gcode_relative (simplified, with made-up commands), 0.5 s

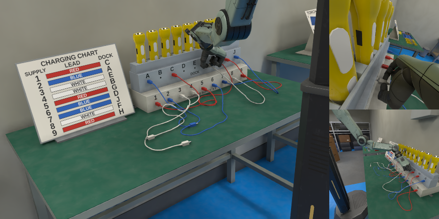R 594 -471 116, 38 -12 -92, -31 -95 0, 1, tips 22 41 128, 25 68 131, 8 55 75, -14 52 67. Base. Camera -315 828 599, 63 -67 -40, -75 -66 -7

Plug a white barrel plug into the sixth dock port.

G91 G1 X9.2 Y-1.8 Z0.7 A0.0 B0.3 C-1.8 S0.0
M100 (base) -0.2 0.0 0.0
